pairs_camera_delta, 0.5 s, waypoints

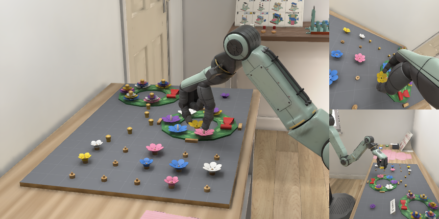R 85 30 1232, 1 93 37, -70 -26 67, 23, tips 19 25 149, 20 82 150, 8 53 88, -14 48 78. Camera 550, -3 -94 -35

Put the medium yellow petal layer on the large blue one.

position x=-46 y=-19 z=+81 rotation rx=-0.3 ry=-11.9 rz=-3.7 grip=-2 thumb thumb_x=+0 thumb_y=+2 thumb_z=+0 index index_x=+0 index_y=-2 index_z=-1 middle middle_x=+0 middle_y=+0 middle_z=+0 ring ring_x=+0 ring_y=+0 ring_z=+1
